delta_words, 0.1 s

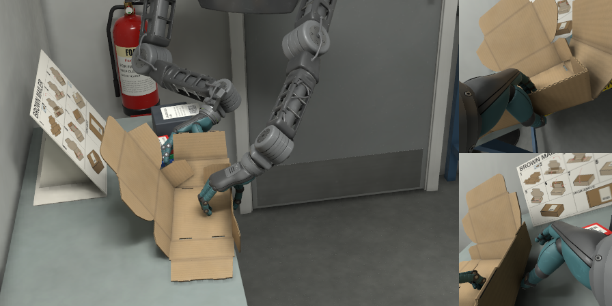R -172 1020 1709, -3 58 -81, -100 2 5, 90, tips 15 -6 124, 21 99 126, 4 99 125, -12 100 122. L -80 1066 1550, -18 98 6, 97 17 20, 53, tips 15 -11 124, 21 -81 125, 5 -77 122, -12 -81 121. Base. Camera 1897, -3 51 86, 100 5 0

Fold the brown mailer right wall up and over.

R left 15 down 2 near 15 tipnear 1 ccw 3 tipright 4 close 1t500500500i500500500m500500500r500500500 L right 6 down 19 away 9 tipaway 1 tipright 2 open 1t500498500i500500500m497493505r499498500 B500500500
